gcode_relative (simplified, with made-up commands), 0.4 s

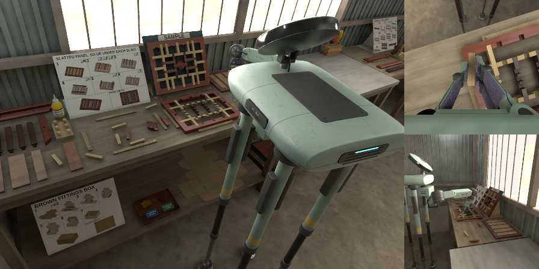R 554 -94 93, -42 4 -91, 12 99 0, 13. Base. Camera -547 612 861, 70 -34 -63, -35 -93 11

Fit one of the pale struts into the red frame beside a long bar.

G91 G1 X-24.7 Y71.0 Z-9.8 A0.1 B0.2 C14.1 S0.4
